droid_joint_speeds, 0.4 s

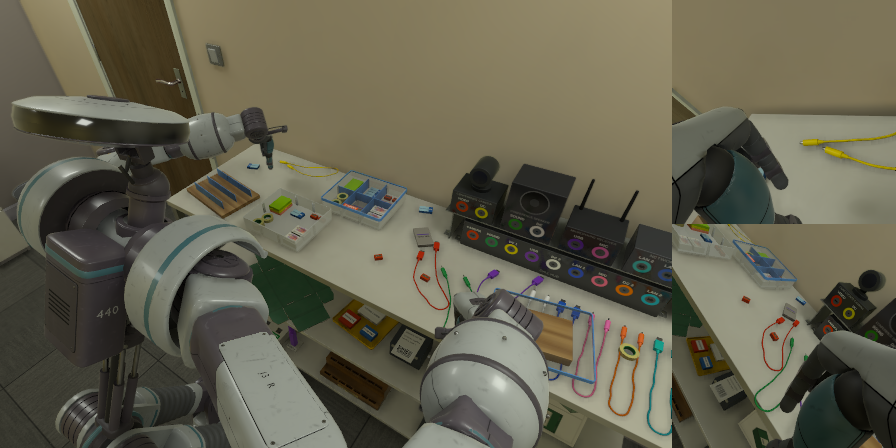R joints 86 122 -77 126 120 -37 -41, 392 -567 165, 1 -1 -100, 87 50 0, 19, tips 21 31 153, 23 86 155, 9 55 93. L joints 87 54 -61 100 37 -93 84, 800 381 94, 1 -2 -100, -70 -72 1, 18, tips 21 -31 153, 23 -85 155, 9 -55 93. Torso joints 432. Base. Camera -162 -666 943, 60 46 -65, 58 -82 -5

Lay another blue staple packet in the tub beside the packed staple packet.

[0.00, 0.00, 0.01, 0.00, 0.00, 0.00, 0.00, 0.84, 0.000, 0.000, 0.000, 0.000, 0.000, 0.000, 0.000, 0.000, 0.000, 0.11, -0.25, 0.09, -0.66, -0.07, -0.67, 0.84, 0.85, 0.000, 0.000, 0.000, 0.000, 0.000, 0.000, 0.000, 0.000, 0.000, -0.002, 0.000, 0.000, 0.000]
